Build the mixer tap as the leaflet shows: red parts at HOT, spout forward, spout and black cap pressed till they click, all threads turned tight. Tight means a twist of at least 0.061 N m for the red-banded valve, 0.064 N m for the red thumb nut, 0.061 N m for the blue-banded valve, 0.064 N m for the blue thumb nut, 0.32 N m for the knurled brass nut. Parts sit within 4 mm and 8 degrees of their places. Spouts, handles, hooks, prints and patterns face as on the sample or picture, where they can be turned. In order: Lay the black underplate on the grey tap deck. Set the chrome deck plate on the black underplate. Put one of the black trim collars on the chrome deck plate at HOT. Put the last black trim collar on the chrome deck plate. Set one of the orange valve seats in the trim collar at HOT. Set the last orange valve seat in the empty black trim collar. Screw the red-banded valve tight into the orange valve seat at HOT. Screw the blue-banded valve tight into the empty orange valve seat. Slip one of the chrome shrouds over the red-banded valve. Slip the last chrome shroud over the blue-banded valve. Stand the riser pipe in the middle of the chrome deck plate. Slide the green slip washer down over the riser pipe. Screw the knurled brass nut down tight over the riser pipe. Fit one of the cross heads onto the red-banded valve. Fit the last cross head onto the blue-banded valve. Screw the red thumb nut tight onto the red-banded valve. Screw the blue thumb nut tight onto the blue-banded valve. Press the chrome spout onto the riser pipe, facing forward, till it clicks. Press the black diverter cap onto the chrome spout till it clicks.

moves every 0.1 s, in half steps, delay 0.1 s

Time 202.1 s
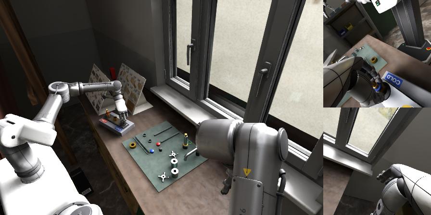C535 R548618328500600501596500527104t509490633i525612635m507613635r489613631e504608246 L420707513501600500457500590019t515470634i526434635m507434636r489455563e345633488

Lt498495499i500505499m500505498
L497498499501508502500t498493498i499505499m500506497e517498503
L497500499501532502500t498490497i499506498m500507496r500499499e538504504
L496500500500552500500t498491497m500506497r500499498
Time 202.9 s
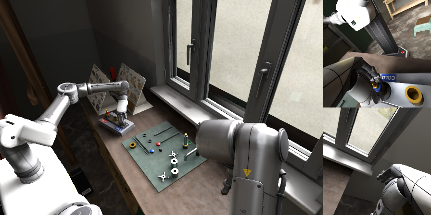C535 R548618328500600501596500527104t509490633i525612635m507613635r489613631e504608246 L420708512501600500512500599017t516468634i526433636m506437634r489454561e359636489

L492498502501532502500t497492498m500503499
Lt497492498i499508498
Lt497492498
Lt497492498i499510497m501501499
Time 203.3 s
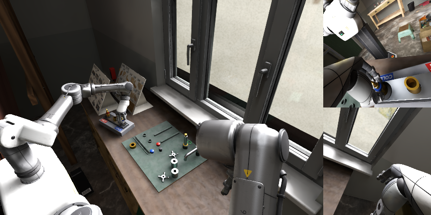C535 R548618328500600501596500527104t509490633i525612635m507613635r489613631e504608246 L421707512501600500526500597017t515468634i526432636m506438634r489454560e362636489

L496500500500500500500t497491497i498512496m501502499
Lt497491497
L496498500t497491498i499510498
Lt497490498
L497500499500500500500t496490498i498510497
Lt496490498
Lt496490498i498510497
Lt496490497m500501500
L497498499t496490497
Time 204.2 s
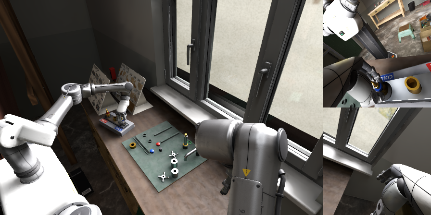C535 R548618328500600501596500527104t509490633i525612635m507613635r489613631e504608246 L421707512501600499526500597017t515469634i526433636m506438635r489454560e362636489

Lt496490497i498511497
Lt496490497
Lt496490497
Lt496491498i499510497
Lt498495499i499505499
Lt500499500i499500500m500499500
Lt500501500i499499500
Li500499500m500499500
L497500499t500501500m500498500
Lt500501500i500499500m500498500
Lt499505499i500494499m500493500r500501501
Lt499508500i500490499m500485501r500502505
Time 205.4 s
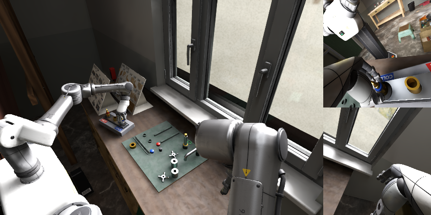C535 R548618328500600501596500527104t509490633i525612635m507613635r489613631e504608246 L421707512501600499526500597022t515471634i526430637m506436634r489454560e362637489

Lt499506500i500493499m501486500r500503507
Lt500502500m501493500r500502507
Lt500499500i500501500r500500506
Lt500498500m500502501r500500504
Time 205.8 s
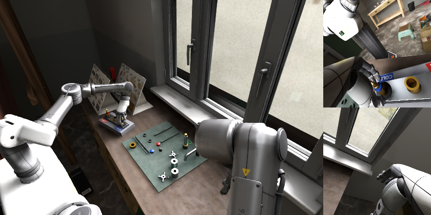C535 R548618328500600501596500527104t509490633i525612635m507613635r489613631e504608246 L421708512501600499526500597039t514477634i526422636m507422635r489457568e362637489

hold
hold
Lt500499500
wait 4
L499498498501500502500
hold
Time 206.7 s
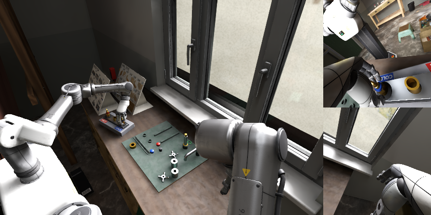C535 R548618328500600501596500527104t509490633i525612635m507613635r489613631e504608246 L421707512500600500526500597035t514475634i526423636m507424636r489457571e362637489

L499498498
hold
hold
L494476501t500502500i500498500m500498500
L492454502t499505500i500495500m500494500
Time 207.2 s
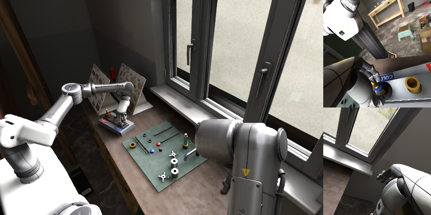C535 R548618328500600501596500527104t509490633i525612635m507613635r489613631e504608246 L421707512500600500526500597035t514475634i526423636m507424636r489457571e362636489

L495438498500498500500t499506500i500494500m500493500
L506436490500494500500
L530460471500484500500e510478497
L552490452500472500500e513488498
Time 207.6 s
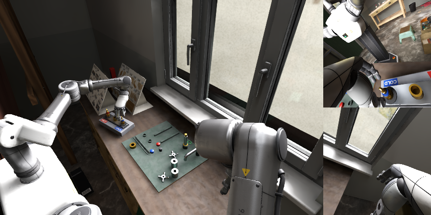C535 R547618328500600501596500527104t509490633i525612635m507613635r489613631e504608246 L422695511500600500522500597048t513481634i526417636m507417636r489457571e361630488

L561506443500466500500e511498499
L562508440500464500500e509502500
L561506438499464498500e509500500
L562506440499466498500e511502499
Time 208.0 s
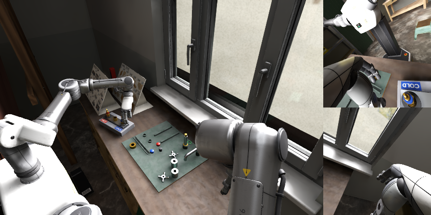C535 R548618328500600501596500527104t509490633i525612635m507613635r489613631e504608246 L435696499499600501497499600048t513481634i526417636m507417636r489457571e362629488

L564508439499466498500e513500498
L564510439499464498500e515500499
L562508440499464498500e515500499
L562506440499466498500e519496497
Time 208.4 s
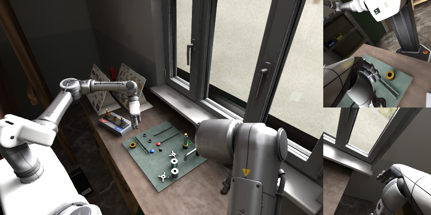C535 R548618328500600501596500527104t509490633i525612635m507613635r489613631e504608246 L451698484499600500468499595048t513481634i526417636m507416636r489457571e365628488

L562506440499466498500
L562508440501464497500
L562508440500464496500
L562508440498466496500e535488494
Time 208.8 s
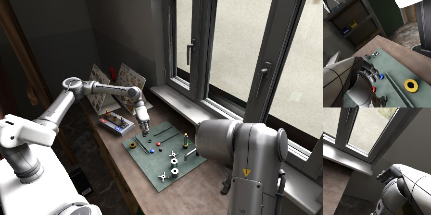C535 R548618328500600501596500527104t509490633i525612635m507613635r489613631e504608246 L463699473499600500447499585048t513481634i526417636m507416636r489457571e370627487

L562508440499466498500e542480490
L562508440501464497500e543476488
L562508440501464497500e552472483
L562506440501466497500e558464478
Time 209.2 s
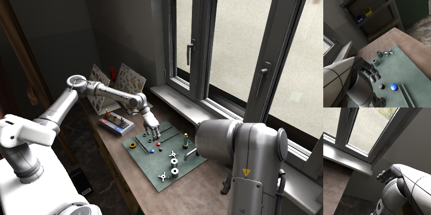C535 R548618328500600501596500527104t509490633i525612635m507613635r489613631e504608246 L479701458499600500425499566048t513481634i526417636m507416636r489457571e380621484

L562506440501466497500e570458470
L562508440501464497500e579444456
L564508441501464497500e589436442
L562506440501466497500e579468452
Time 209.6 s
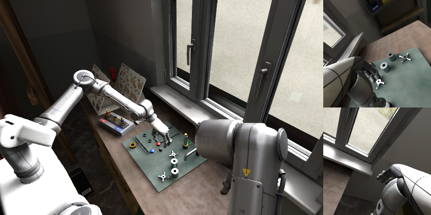C535 R548618328500600501596500527104t509490633i525612635m507613635r489613631e504608247 L491703447499600500412499547048t513481634i526417636m507416636r489457571e397609475

L559506439501468497500e555526481
L555510444501468497500
L541516462500476496500
L524522477498486496500
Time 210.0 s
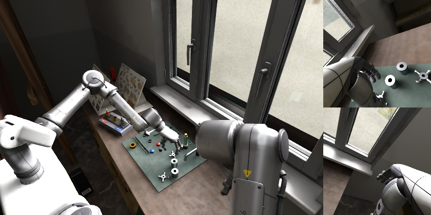C535 R548618328500600501596500527104t509490633i525612635m507613635r489613631e504608247 L505706435499600500403499523048t513481634i526417636m507416636r489457571e407616472

L510516488499494498500
hold
hold
hold
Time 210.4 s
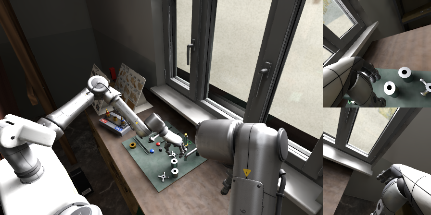C535 R548618328500600501596500527104t509490633i525612635m507613635r489613631e504608247 L506708433500600500402500520048t513481634i526417636m507416636r489457571e408620472

hold
hold
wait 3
L494512487
L492524475
